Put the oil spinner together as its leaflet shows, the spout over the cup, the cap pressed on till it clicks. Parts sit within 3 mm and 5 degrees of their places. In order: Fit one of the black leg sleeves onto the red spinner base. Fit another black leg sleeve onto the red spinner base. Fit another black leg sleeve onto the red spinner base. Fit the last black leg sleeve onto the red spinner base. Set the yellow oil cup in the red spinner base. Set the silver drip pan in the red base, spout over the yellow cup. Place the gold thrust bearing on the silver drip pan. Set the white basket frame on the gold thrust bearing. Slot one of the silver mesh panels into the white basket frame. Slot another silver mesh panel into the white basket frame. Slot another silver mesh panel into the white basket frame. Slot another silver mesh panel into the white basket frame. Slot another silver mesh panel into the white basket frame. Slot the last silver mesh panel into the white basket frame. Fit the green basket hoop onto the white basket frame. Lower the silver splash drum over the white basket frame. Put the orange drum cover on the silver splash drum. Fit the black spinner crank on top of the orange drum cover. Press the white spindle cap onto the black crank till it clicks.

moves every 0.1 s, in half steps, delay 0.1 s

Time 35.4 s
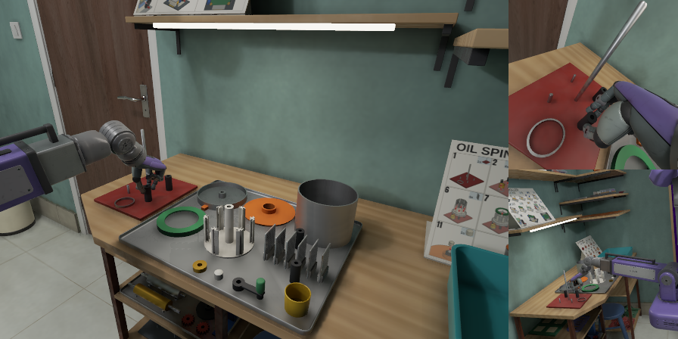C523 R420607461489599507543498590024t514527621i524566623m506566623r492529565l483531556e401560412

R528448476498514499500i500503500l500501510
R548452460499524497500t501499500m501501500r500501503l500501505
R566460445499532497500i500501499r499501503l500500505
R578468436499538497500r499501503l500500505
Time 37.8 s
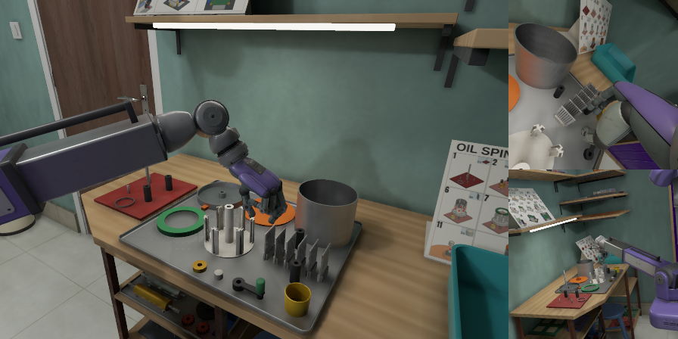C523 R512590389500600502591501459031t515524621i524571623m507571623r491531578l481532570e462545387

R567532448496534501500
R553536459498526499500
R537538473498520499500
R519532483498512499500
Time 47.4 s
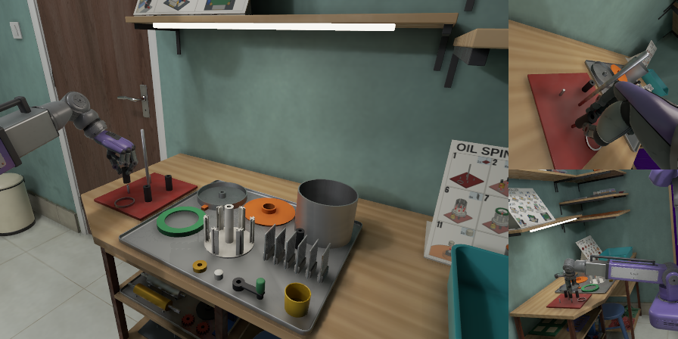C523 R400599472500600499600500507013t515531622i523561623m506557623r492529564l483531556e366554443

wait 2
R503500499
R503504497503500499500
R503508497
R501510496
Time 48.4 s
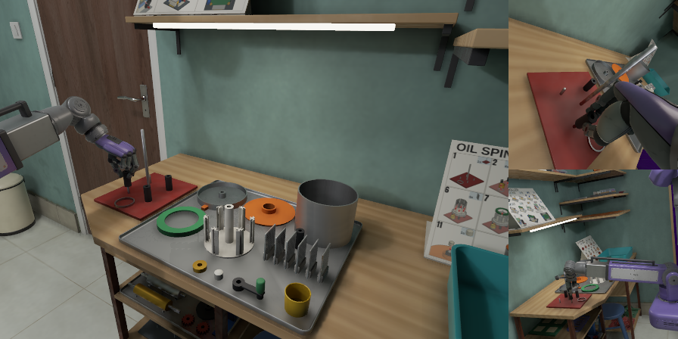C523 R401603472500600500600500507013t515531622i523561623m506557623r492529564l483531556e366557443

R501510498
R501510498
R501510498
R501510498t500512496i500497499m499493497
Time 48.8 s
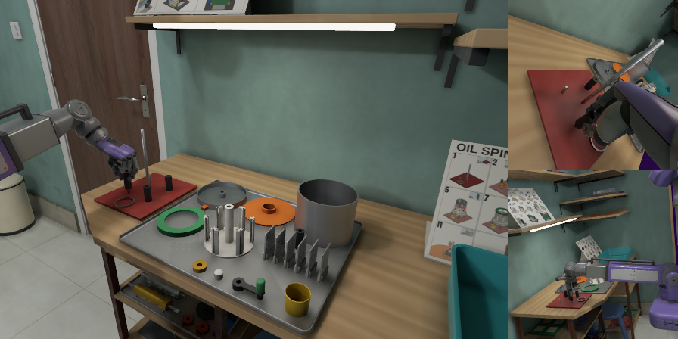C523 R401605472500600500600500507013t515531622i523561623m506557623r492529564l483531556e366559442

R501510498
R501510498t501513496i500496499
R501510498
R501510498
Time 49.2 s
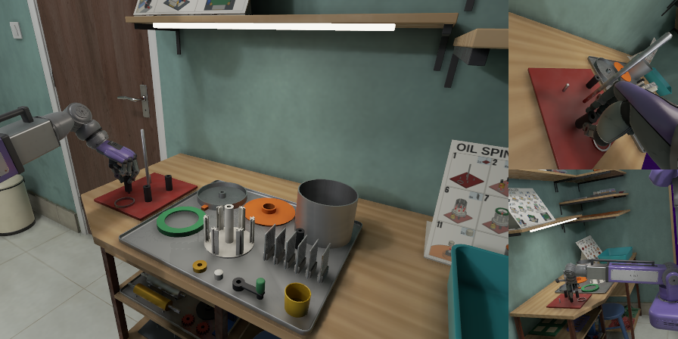C523 R401607472500600500600500507013t515532622i524562623m506557623r492529564l483531556e366561442

R503508499
R503506499
Rt501514496i499495499m500492497
R501496498t501515495
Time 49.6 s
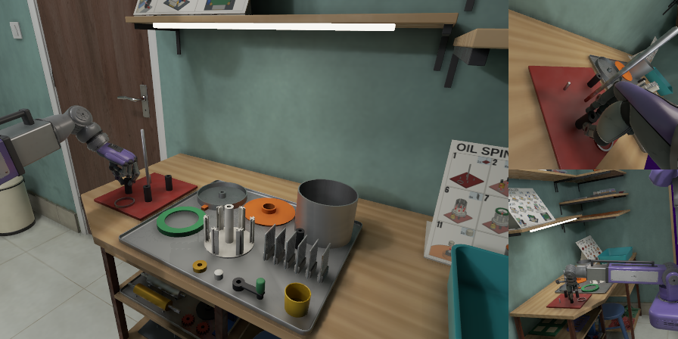C523 R401609472500600500600500507013t515531622i524562623m506557623r492529564l483531556e366562442

hold
hold
hold
hold
hold
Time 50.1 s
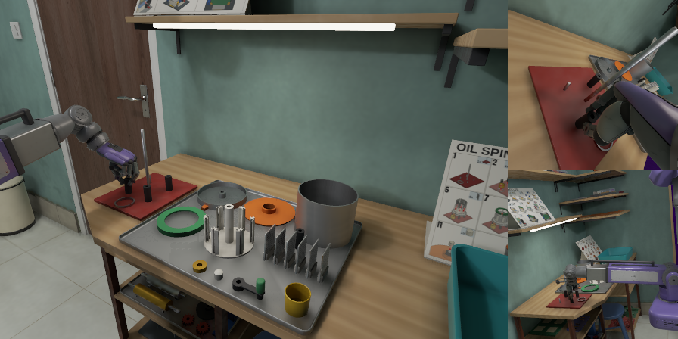C523 R401608472500600500600500507013t515532622i524562623m506558623r492529564l483531556e365562442

R503500497501500498500
R501502496501500496500
R501502496504500495500
R501502496
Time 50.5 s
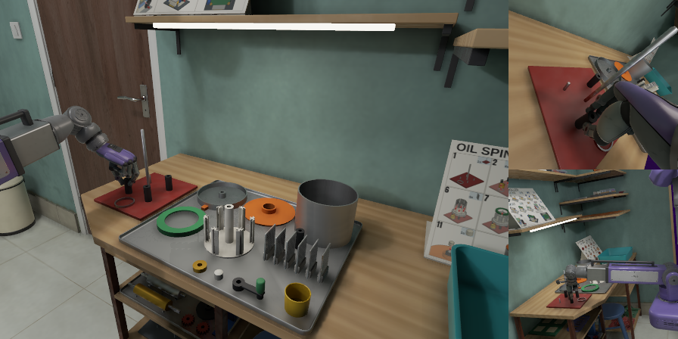C523 R401609472503600502600497507013t515532622i524561623m506557623r492529564l483531556e365562442

hold
R501500498501500498500
hold
hold
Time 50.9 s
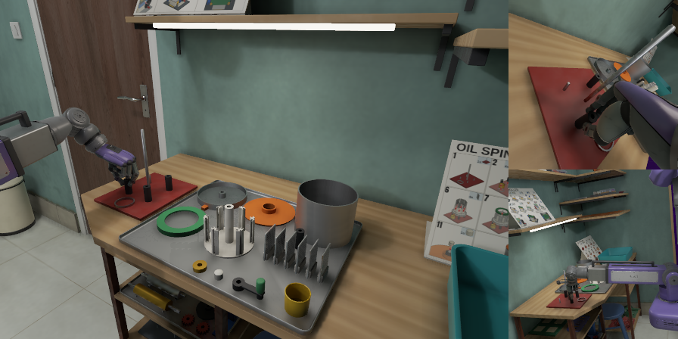C523 R401609472504600502600496507013t515532622i524562623m506557623r492529564l483531556e364563441

hold
Rt500507498i500497500m500496498r500500499
Rt500501500i500501500m500501500r500500501l500500501
Rt500499500r499500500l499500500
Rr500500499l500500499
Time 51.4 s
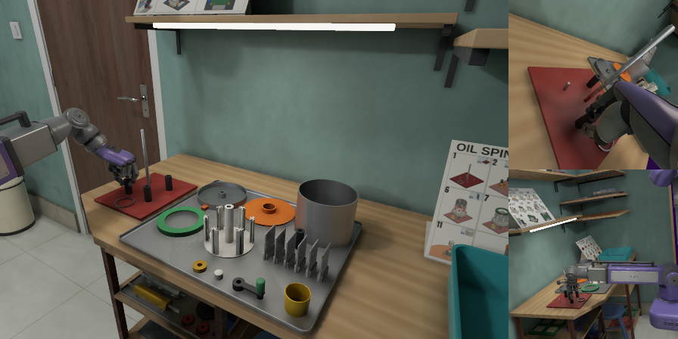C523 R401609472504600502600496507016t515530622i524562623m506559623r492529565l482531557e364563441

R503498499t500499500i500501500m500501500r500500499l501500500
R503492499i500502500l501500500
R501480496t500496500i500505500m500505500r500500501l500500501
R502468494t500493499i500509500m500511499r500501505l500499505
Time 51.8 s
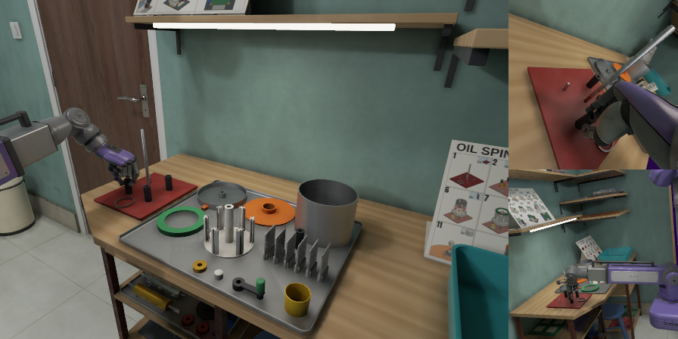C523 R401608472504600502600496507018t515529622i524564623m506560623r492529564l483531556e364562441

R509458482500502500500t500495500i500506500r500501506l500500510
R518454466500506500500t500498500m500506500l500500506
R537464443499508497500t500501500r499500506l500502507
R556476426499512496500r499500505l500501506
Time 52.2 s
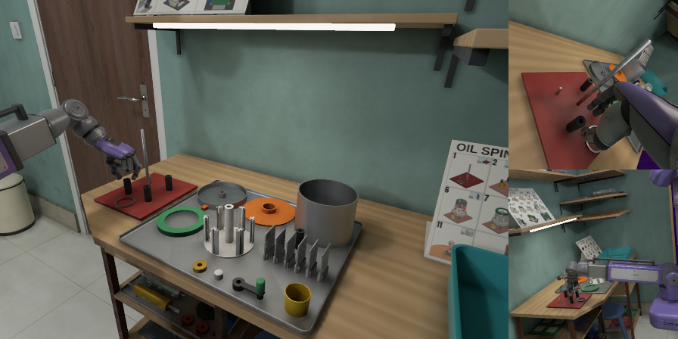C523 R403600468504600502600496505032t515523622i524571623m506570623r492530571l482531564e367556437

R577486421499514496500r499500505l500501506
R592488427499516496500r500501503l500501502
R601488438499514497500l500501502
R606488446499514497500r500501501
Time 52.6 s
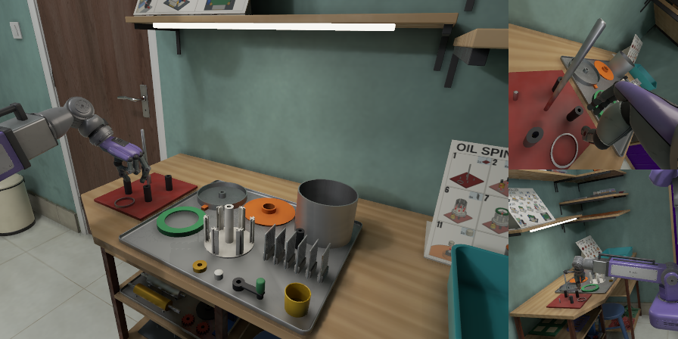C523 R421598452506600501600494494032t515524622i524571623m506571623r492531577l482532569e379554427

R611488450499516496500
R610490454499516496500
R611490457498516495500
R613492457497516497500
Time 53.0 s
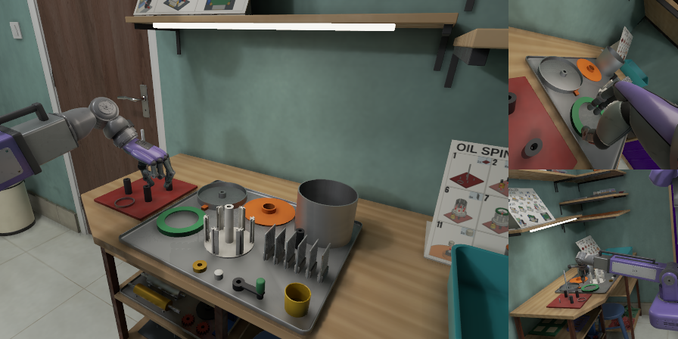C523 R440596444508600500599492485031t515524622i524571623m506571623r491531578l481532570e396553424

R615492458499516497500
R614492460499516496500
R614492460499516496500
R612494459499518496500
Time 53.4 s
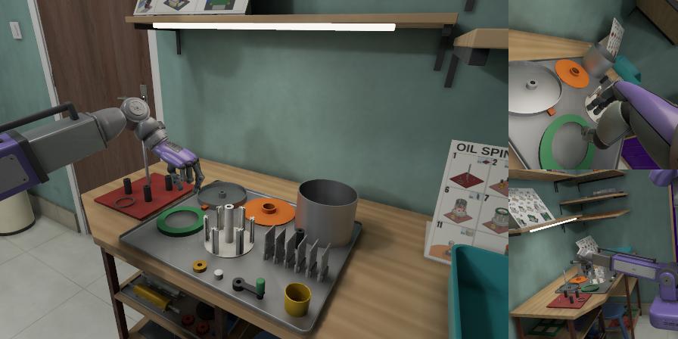C523 R465594435509600498596491473031t515524622i524571623m506571623r491531578l481532570e416552421

R612494459499518497500
R612494459499518497500
R615496458499518497500
R613496457499518496500
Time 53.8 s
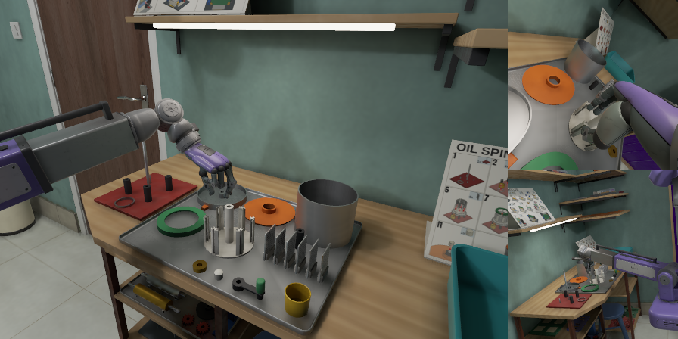C523 R487593426509599496592490462031t515524622i524571623m506571623r491531578l481532570e437551420

R612496459498518495500
R613498457498518495500
R611500457499518497500
R606504459499518497500
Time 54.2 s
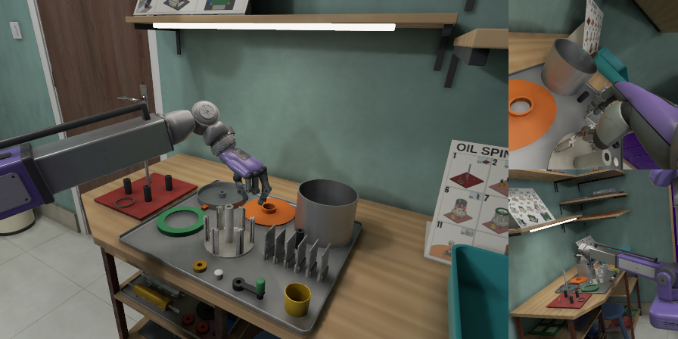C523 R510593418510599494586488451031t515524622i524571623m506571623r491531578l481532570e458551417

R596508464499516497500
R583514468499514497500
R564522474499510497500
R547526481499508497500
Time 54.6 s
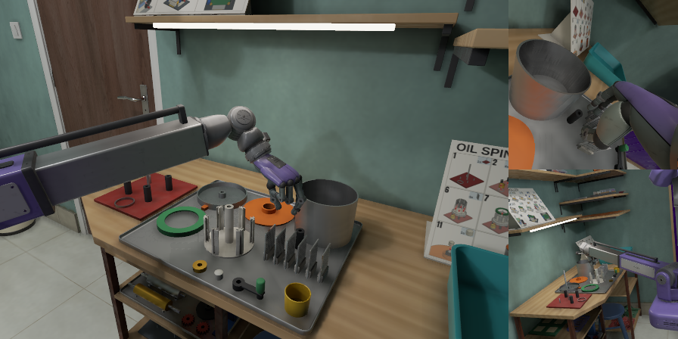C523 R526596411510599492581487443031t515524622i524571623m506571623r491531578l481532570e475554415

R527522489
R513516492501504498500
hold
hold
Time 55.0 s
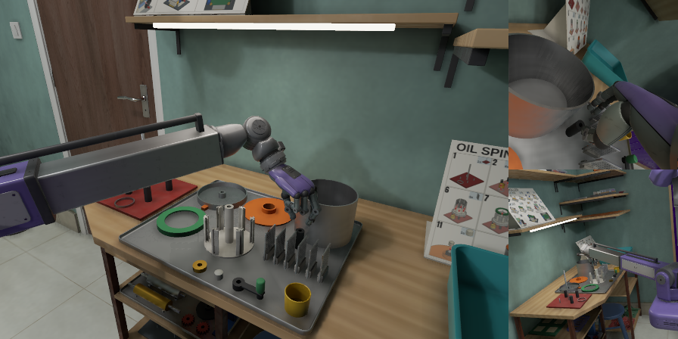C523 R531600410511599492579486441031t515524622i524571623m506571623r491531578l481532570e479557415

R498498499
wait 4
R496496501
hold
hold
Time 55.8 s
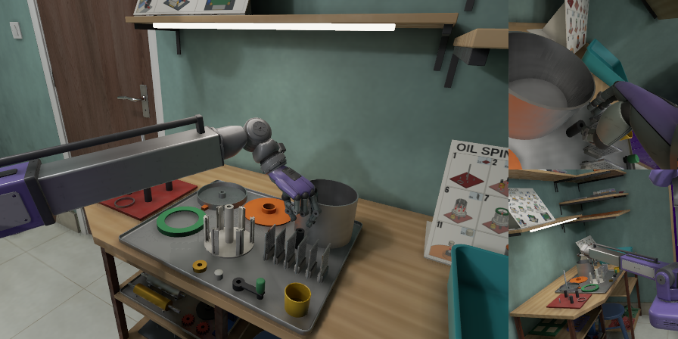C523 R530600410511599492579486441031t515524622i524571623m506571623r491531578l481532570e479557415

hold
R499506497
R499516497
R499528497500498500500
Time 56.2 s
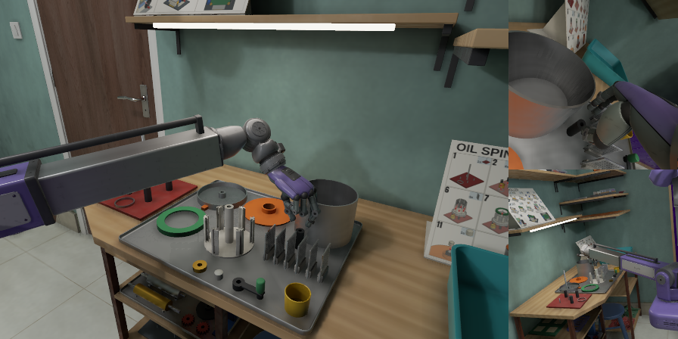C523 R530602410511599492579486441031t515524622i524571623m506571623r491531578l481532570e479559415

R498534499
R498536499
R498534499
R499522497
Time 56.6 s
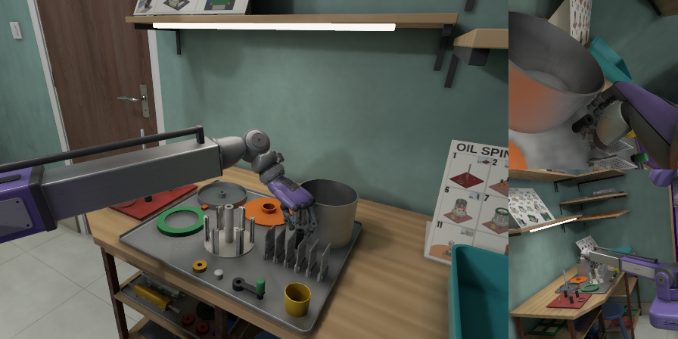C523 R530610410511599492580486441031t515524622i524571623m506571623r491531578l481532570e478565415

R499512497
hold
R498500499
hold
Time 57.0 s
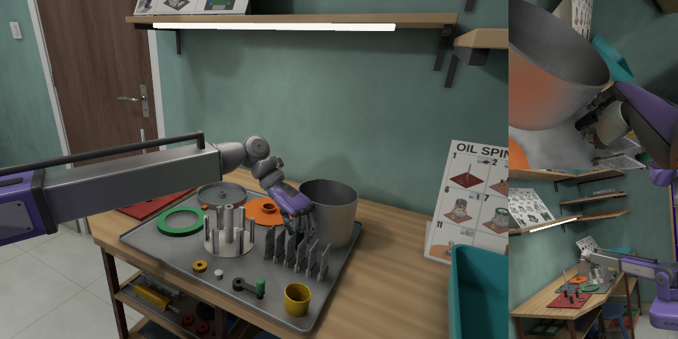C523 R530611410511599492580486441031t515524622i524571623m506571623r491531578l481532570e478566415

hold
Rt500503500i500495500m500496500
Rt500505500i500494500m500494500
Ri500493500m500494500
Rt500504500i500493499m500494500
Rt500504500i500494499m500494500
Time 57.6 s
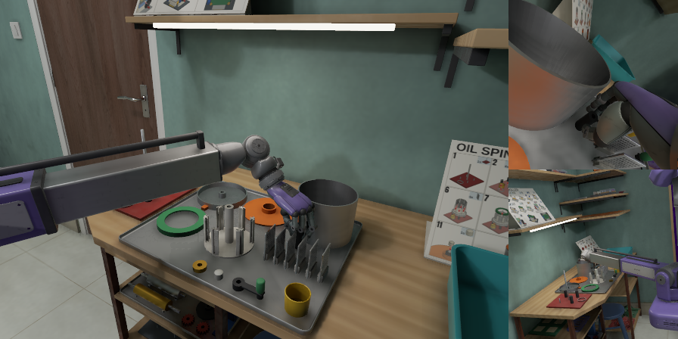C523 R530611410511599492580486441019t515529622i524563623m506563623r491531578l481532570e478566415

Rt500504500i500496499m500494500
Rt500501500i499502501m500498500
Rt501506498i499500500m500498498r500500499l501500500
Rt501511496i499497499m500495497r500499496l501499497
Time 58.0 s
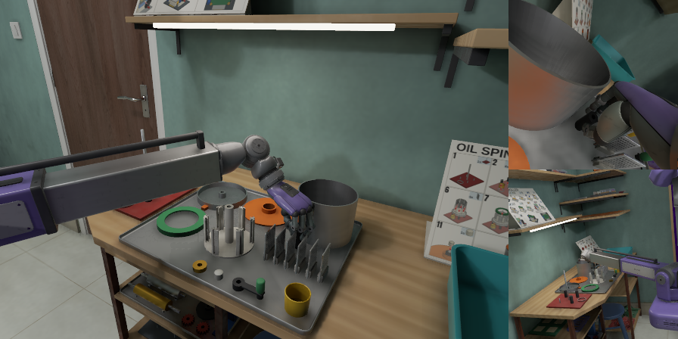C523 R530611410511599492580486441016t515531622i524562623m506561624r491531578l482532570e478566415

Rt501509497i499495499l502499496
R498496499i499494499r500499496
R498492499r500499496l502500496
R499480497t500509497r500499496l502500496
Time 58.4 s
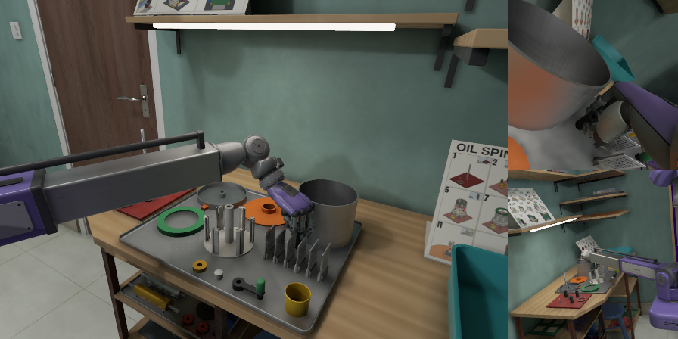C523 R530611410511599492580486441014t515531622i523561623m506560623r492530574l483531566e478566415

R499468497i499496499r500499496l501499496
R499462497t501510497r500499496l501499496
R498466499t501511497m499495498r500499496l500500497
R498478499r500499496l500500498
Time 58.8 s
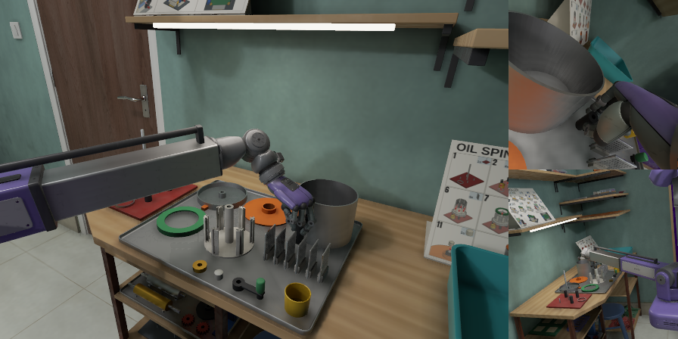C523 R530605410511599492580486441014t515531622i523561622m506560623r492529570l484530560e478561415

R498488499m500494498r500499496l500500498
Rr500500496l500501498
Rt501511496i500495499
Rt501512496r500500497
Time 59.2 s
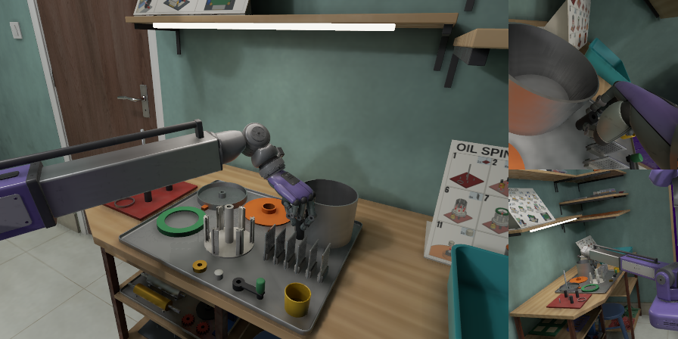C523 R530603410511599492580486441014t515531622i523560622m506560623r492528565l483531557e478560415

Rr500501497
R496490501
R487480506t501513496m499493497
R471466517500502500500
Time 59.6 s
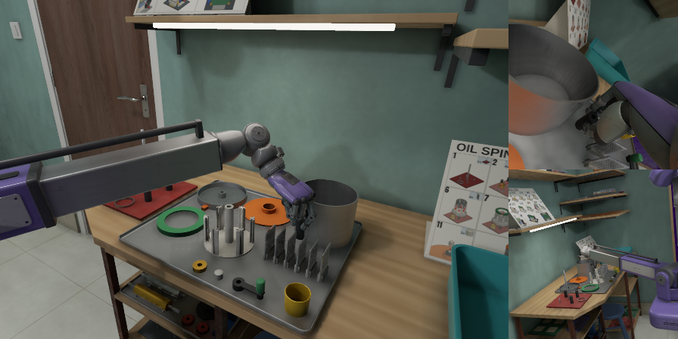C523 R530603410511599492580486441014t515532622i524560622m506560623r492529564l483531556e477559415

R451458531
R430458547500504500500
R415464559
R406470566502504501500
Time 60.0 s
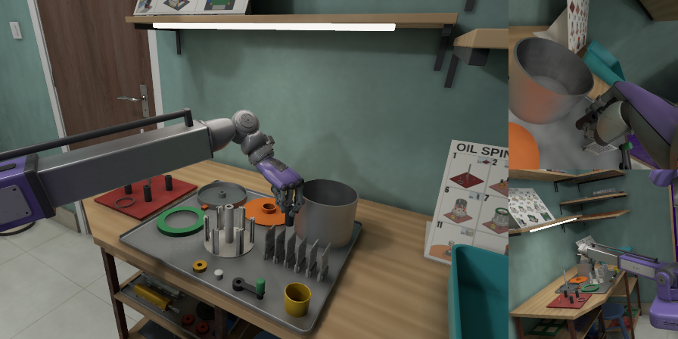C523 R519595417511599492579486440013t515532622i524560622m506560623r492529564l483531556e466552423

R403476570
R404482572501504503500
R406486575
R407488577
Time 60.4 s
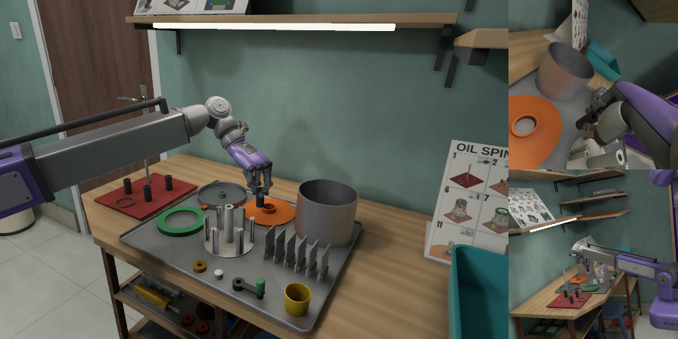C523 R501591431511599492577487438013t515532622i524560622m506560623r492529564l483531556e450549435

R407490577499502502500
R408492580
R411494583
R410496585501500503500
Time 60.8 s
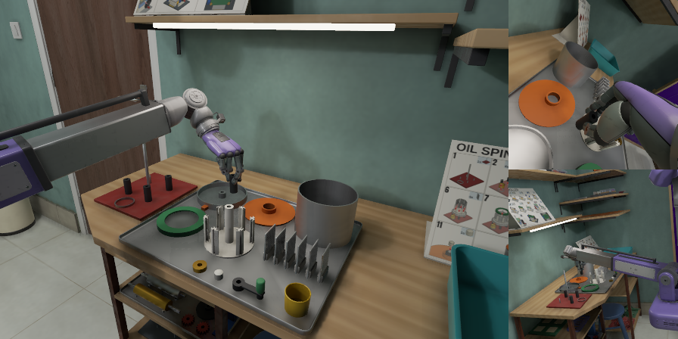C523 R482590447510599492577487437013t515532622i524560622m506560623r492529564l483531556e435548449

R411498583
R412502581
R411504583
R411504583
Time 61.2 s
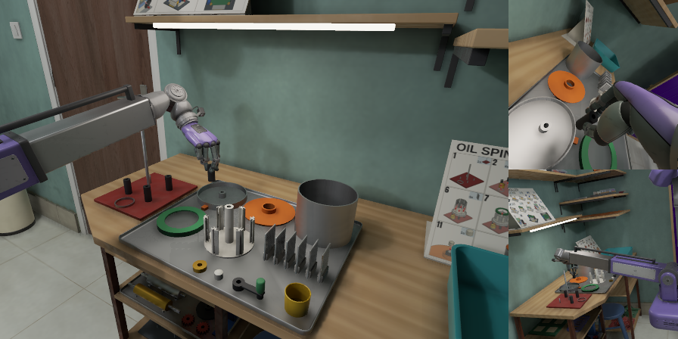C523 R463590466510599492577487437013t515532622i524560622m506560623r492529564l483531556e420548464

R412504581503500503500
R411506579i498494499m500494498
R409508576
R406508575
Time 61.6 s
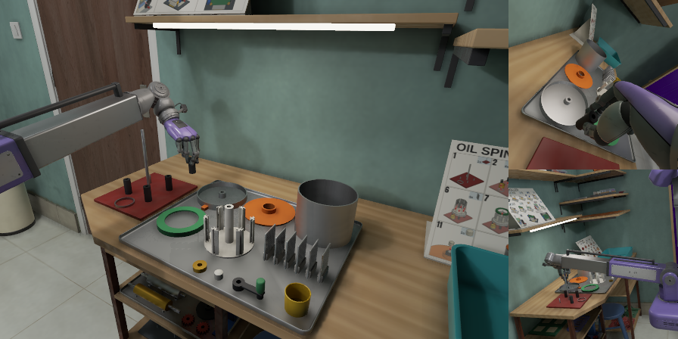C523 R447592480509599493577489437013t515532622i524560622m506560623r492529564l483531556e405549478

R405508570
R402508561
R401506545501498503500
R405504522503494503500
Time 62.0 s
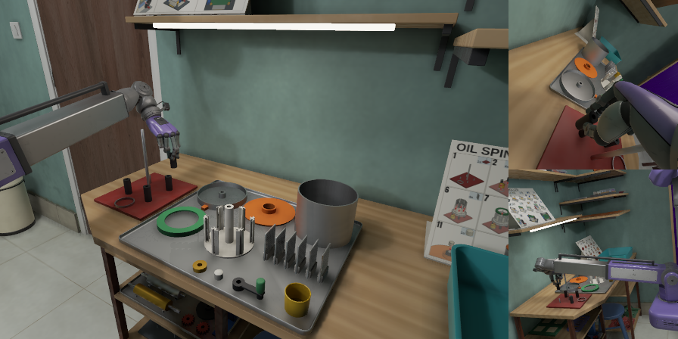C523 R425594495509599493577489437013t515532622i523560622m506560623r492529564l483531556e389551490

R418506496503492503500
R440514479501492503500
R463522474501494503500
R483524477
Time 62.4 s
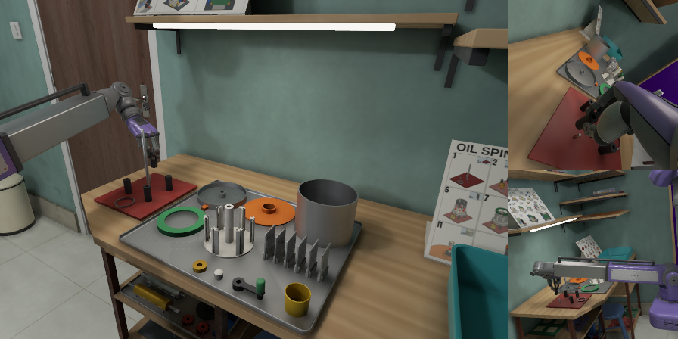C523 R412597493508600495580491441013t515532622i523560622m506560623r492529564l483531556e377553485

R494518487
R498508495
hold
hold
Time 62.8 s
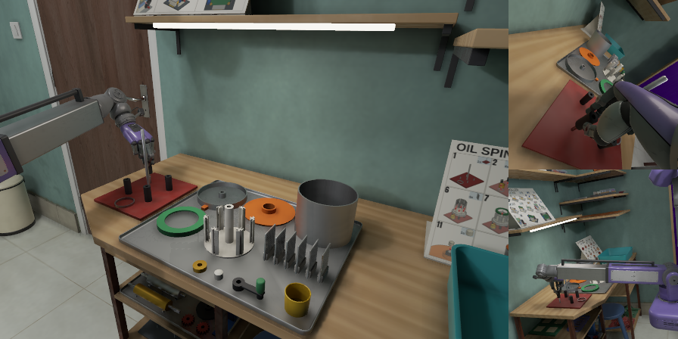C523 R411600492507600495581491442013t515532622i523560622m506560623r492529564l483531556e376555484

hold
hold
hold
R504498495
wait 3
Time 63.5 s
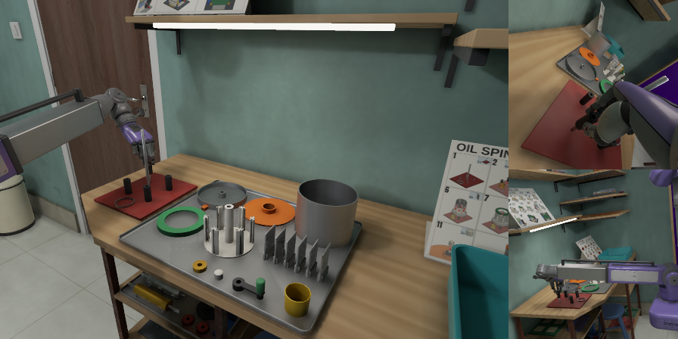C523 R412600492507600495581491442013t515532622i523560622m506560623r492529564l483531556e376555483

hold
R501500498497500501500
R501504498
R503508499
R501510498
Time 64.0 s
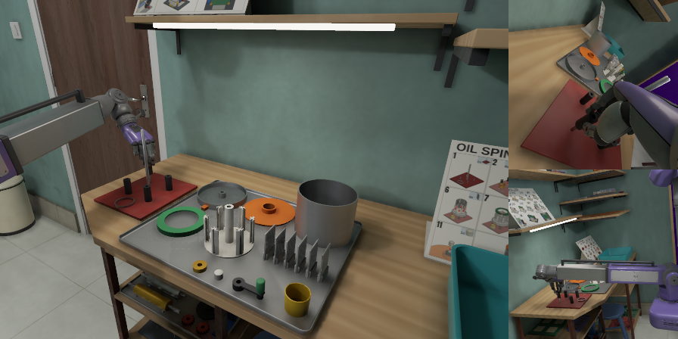C523 R412601492507600494581491442013t515532622i523560622m506560623r492529564l483531556e376556484

R501510498
R499510497
R501510496
R501510496
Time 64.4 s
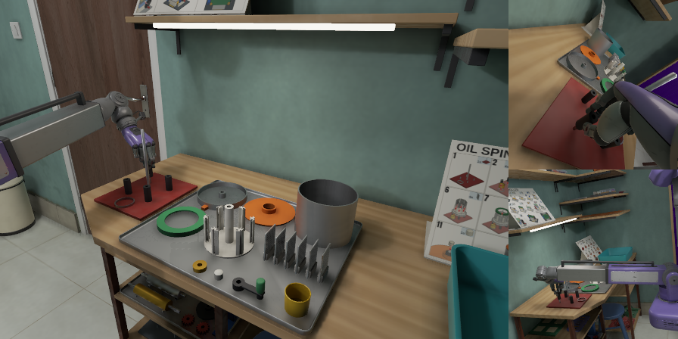C523 R412603492507600494581491442013t514532622i523560622m506560623r492529564l483531556e376558484

R501510496
R501510498
R501510498
R501508498
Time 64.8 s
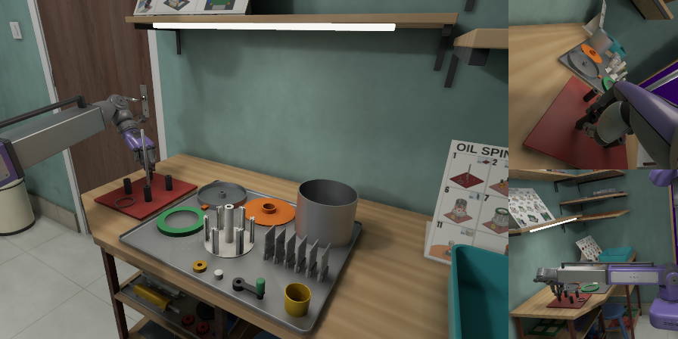C523 R412606492507600494581491442013t514532622i523560622m506560623r492529564l483531556e376561484

R501510498
R501510498
R501510496
R501508496
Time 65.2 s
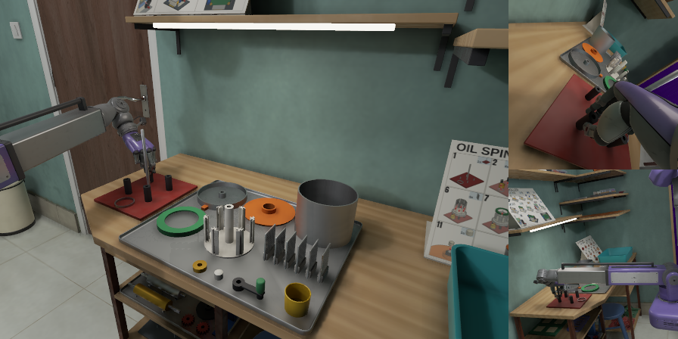C523 R412608492507600494581491442013t514532622i523560622m506560623r492529564l483531556e376562484

R501506496
R501502498
hold
hold
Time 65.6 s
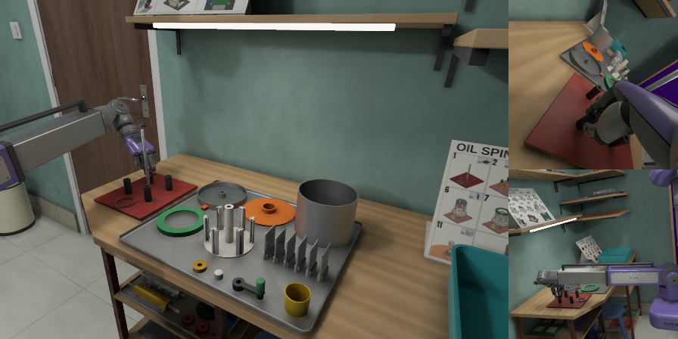C523 R412609492507600494581491442013t514532622i523560622m506560623r492529564l483531556e376563484

Rt501507498i500497500m500497499r500500499
Rt500501500i500499500m500499500r500500499l501500500
Rt500499500i500501500m500501500r499500500l499500500
Rr499500500l499500500
R501496498t500500499i500501500m500501499r500501500l500500501
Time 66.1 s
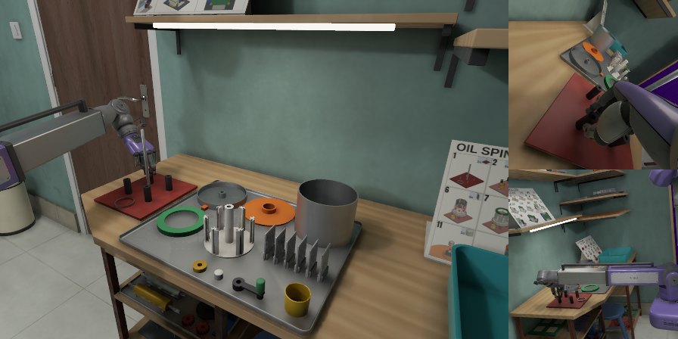C523 R412609492507600494581491442016t514530622i524561623m506561623r492529564l482531556e376563484

R501492498t500499500i500502501m500501500r501500500l501500500
R501478498t500496500i499505500m500505500
R503464499t501493500i499510500m500511500r500500503l500500502
R514452507t501491500i500512500m500512500r499499506l500500505
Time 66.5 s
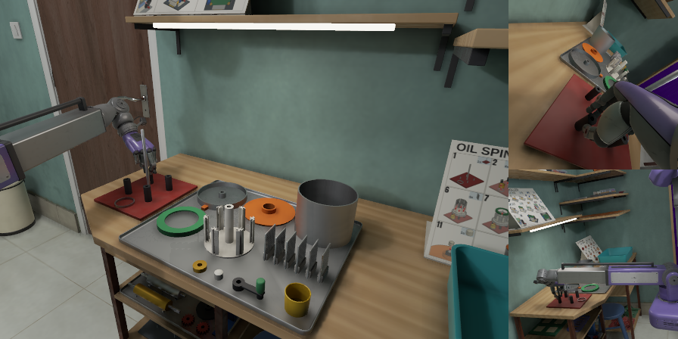C523 R412605492507600494581491442030t514524622i523569624m506569623r493529566l482531558e377560484

R530444517501502503500t501490500i501512500m501511500r499501509l500501508
R555444519t500490500i501510499m501510500r499502509l500500510
R577452510501500503500t500489500i500509499m500510500r499502507l500501509
R591458482503496503500i500507500m500508500r500501503l500500505
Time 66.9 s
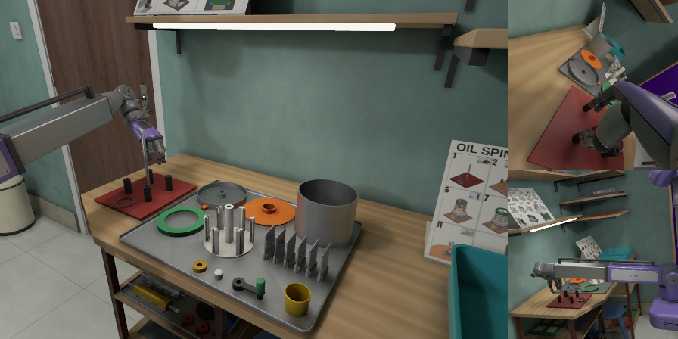C523 R421596496505600494580492441053t515513622i524581623m506581623r491531576l482531568e386551488

R597464454504490501500t500496500r500501502l500501502
R591470428504486501500i500502500l500501502
R587474416502484501500
R582478408502484501500
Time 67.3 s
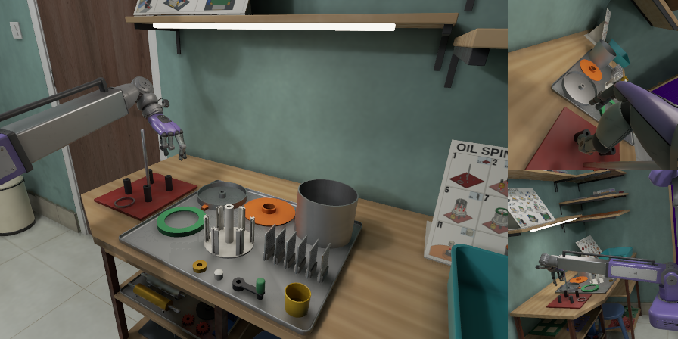C523 R439590484503600496585495448061t515509622i524586623m506585623r491532578l482532570e401545475

R578480405500484500500
R575482402502482501500
R571486402502482501500
R570488400503482499500
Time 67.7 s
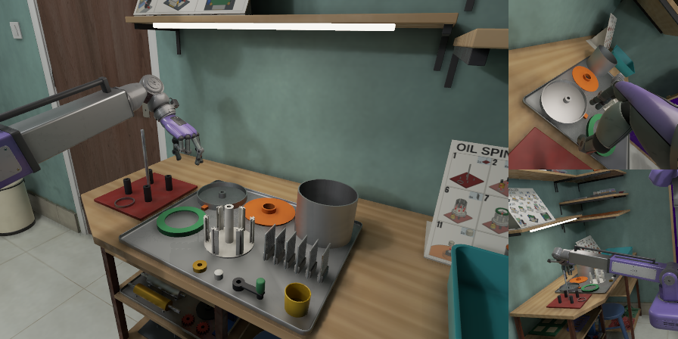C523 R455587466502600498591497458061t515509622i524586623m506585623r491532579l482532570e413543454

R568490397501482498500
R567492394500482500500
R567494394500482500500
R564496398500482500500
